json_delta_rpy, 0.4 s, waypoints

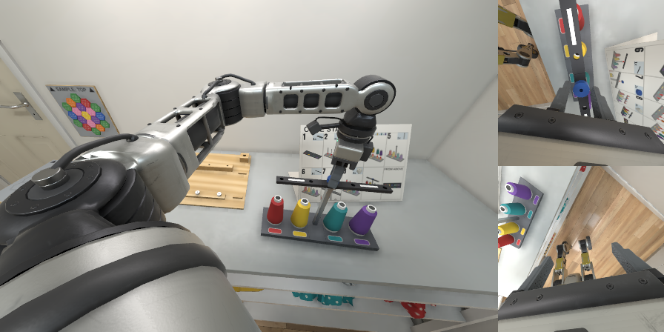R 374 -152 364, 0 0 -100, 0 -100 0, 110. L 481 168 229, -1 0 -100, 93 36 -1, 39. Base. Head 49 38. Camera 96 66 525, 51 60 -62, 76 -65 0

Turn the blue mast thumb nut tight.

{"right": {"position": {"x": 0.0, "y": 0.0, "z": 0.1}}, "left": {"position": {"x": -0.3, "y": 0.6, "z": 0.2}, "rotation": {"roll": 0.0, "pitch": 0.0, "yaw": -0.4}, "grip": 0.00}, "head": {"pan": -0.4, "tilt": 0.0}}
